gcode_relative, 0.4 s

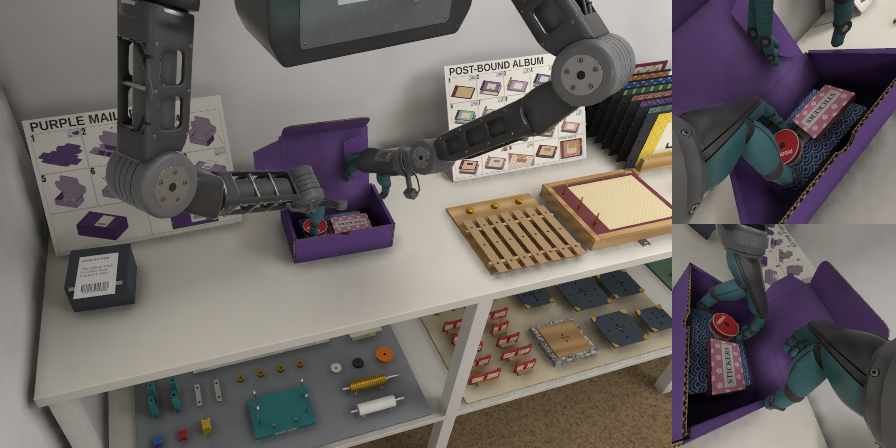R 136 -141 106, 39 -7 -92, 75 61 27, 78, tips 15 1 125, 21 94 126, 4 93 125, -12 89 121. L 130 -11 31, 1 -2 -100, -84 55 -1, 71, tips 14 -2 124, 20 -85 125, 4 -90 125, -12 -91 122. Base. Camera -752 426 908, 66 -36 -66, -46 -89 3

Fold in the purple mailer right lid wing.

T1 G91 G1 X-26.0 Y22.0 Z1.4 A2.0 B7.9 C-4.6 S43.8
T1 M100 (thumb) 0.1 11.3 0.1
T1 M100 (index) 0.0 -13.2 0.0
T1 M100 (middle) 0.0 -14.7 0.0
T1 M100 (ring) 0.1 -15.5 0.0
T2 G91 G1 X0.3 Y0.2 Z6.5 A0.0 B0.0 C0.0 S84.2
T2 M100 (thumb) 0.0 6.1 -0.1
T2 M100 (index) -0.8 -6.4 -0.2
T2 M100 (middle) 0.1 -6.5 0.4
T2 M100 (ring) 0.0 -3.6 0.0
